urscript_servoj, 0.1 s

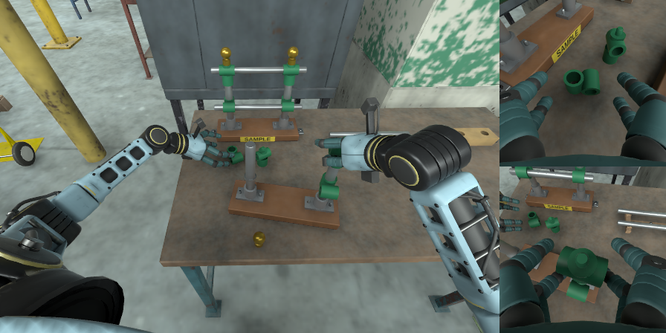R joints 42 18 -41 114 30 -83 112, 545 1 246, 63 42 -65, 55 -84 0, 69, tips 19 -42 131, 19 42 131, -19 23 130, -19 -23 130. L joints 15 49 -16 79 96 -44 33, 596 337 68, 66 -51 -54, -61 -79 0, 83, tips 18 50 131, 19 -50 131, -19 -50 131, -19 50 131. Torso joints 751. Base. Camera 125 33 609, 61 26 -75, 40 -92 0
servoj([0.7359, 0.3079, -0.7093, 1.9933, 0.5152, -1.4484, 1.9605]) # right
rq_move(99) # right
set_thumb([0.019, -0.042, 0.131]) # right
set_index([0.019, 0.042, 0.131]) # right
set_middle([-0.019, 0.023, 0.130]) # right
set_ring([-0.019, -0.023, 0.130]) # right
servoj([0.2682, 0.8622, -0.2876, 1.3803, 1.6760, -0.7652, 0.5707]) # left
rq_move(64) # left
set_thumb([0.018, 0.050, 0.131]) # left
set_index([0.019, -0.050, 0.131]) # left
set_middle([-0.019, -0.050, 0.131]) # left
set_ring([-0.019, 0.050, 0.131]) # left
set_torso([0.751])
set_base([0.000, 0.000, 0.0000])

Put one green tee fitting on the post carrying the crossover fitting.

servoj([0.7356, 0.3080, -0.7095, 1.9919, 0.5149, -1.4465, 1.9599]) # right
rq_move(110) # right
set_thumb([0.019, -0.037, 0.131]) # right
set_index([0.019, 0.038, 0.131]) # right
set_middle([-0.019, 0.024, 0.131]) # right
set_ring([-0.019, -0.024, 0.131]) # right
servoj([0.2964, 0.8362, -0.3067, 1.3495, 1.6620, -0.7640, 0.5630]) # left
set_index([0.019, -0.050, 0.132]) # left
set_ring([-0.019, 0.051, 0.131]) # left
